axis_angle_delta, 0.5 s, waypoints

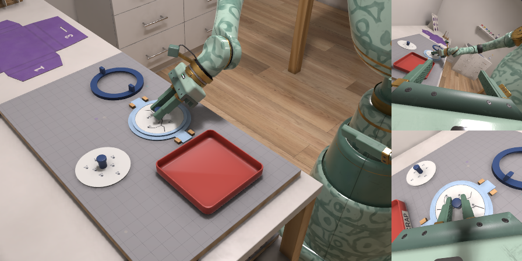R 469 -422 47, 66 -41 -63, -53 -85 -1, 21. L 428 40 262, -19 -98 -7, -93 16 33, 110. Camera 1001 158 671, -57 -49 -66, -65 76 -1

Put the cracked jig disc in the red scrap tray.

right position: 0.0 0.1 1.2; rotation: 0.08 0.14 0.99 0.3; gripper: 0.0
left position: 0.0 0.0 0.0
